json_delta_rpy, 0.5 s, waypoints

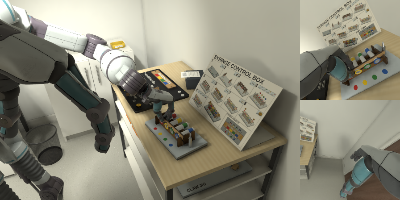R 591 -364 534, 0 0 -100, 100 0 0, 119, tips 21 -14 152, 30 130 154, 6 130 155. L 670 254 84, 4 3 -100, -80 -59 -5, 2, tips 21 -45 153, 34 -67 154, 9 -67 154. Base. Camera 770 -581 729, -16 82 -54, 99 15 -7

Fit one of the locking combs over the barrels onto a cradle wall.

{"right": {"position": {"x": 0.1, "y": 0.2, "z": 0.3}}, "left": {"position": {"x": 0.9, "y": 0.8, "z": -6.7}, "rotation": {"roll": -0.1, "pitch": 0.7, "yaw": 0.0}, "grip": 0.00, "thumb": {"thumb_x": 0.3, "thumb_y": -8.5, "thumb_z": -2.3}, "index": {"index_x": -1.0, "index_y": 4.7, "index_z": -1.7}, "middle": {"middle_x": -0.9, "middle_y": 4.0, "middle_z": -2.0}}}
